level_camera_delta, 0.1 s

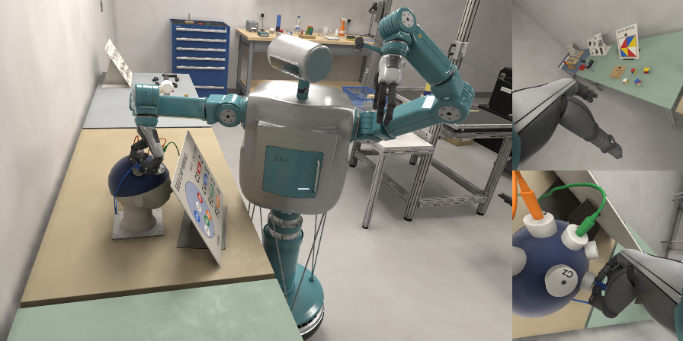R -310 550 1047, -56 79 -23, 82 50 -28, 0, tips 15 36 105, 18 57 108, 7 44 63. L 330 281 942, 0 100 0, 14 0 99, 96, tips 15 12 123, 21 -106 124, 4 -106 125. Base. Camera 793, 4 45 89, 100 -8 0

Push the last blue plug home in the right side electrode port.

R496504503501502498500t504514492i503485490m500500500 L499500501 B500500500
